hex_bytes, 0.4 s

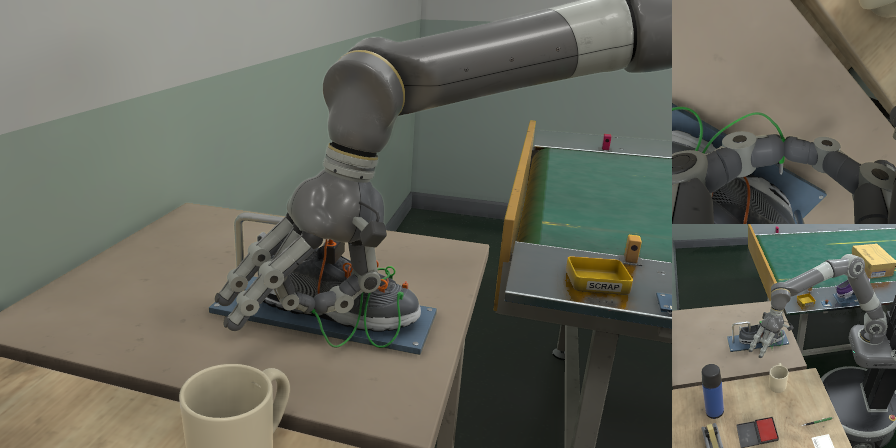R -26 379 661, -23 97 -8, -91 -25 -34, 0, tips 0 -12 158, 30 103 173, 0 9 160, -30 102 174. Camera 452, 0 37 93, 100 -1 0

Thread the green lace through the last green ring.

7F25C55BC5427EFAF2FFF80080D7F98007C18178008008008007E880A
